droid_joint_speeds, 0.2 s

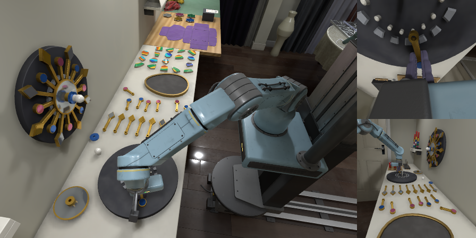R joints -47 61 -15 67 -1 64 81, 562 418 845, 0 0 -100, -93 -37 0, 9. Torso joints 524. Base. Camera 435 662 1514, 5 -68 -73, -99 -14 6

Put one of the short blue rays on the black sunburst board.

[0.00, 0.06, -0.02, -0.05, 0.00, 0.01, 0.03, 1.00, 0.000, 0.000, 0.000, 0.00]
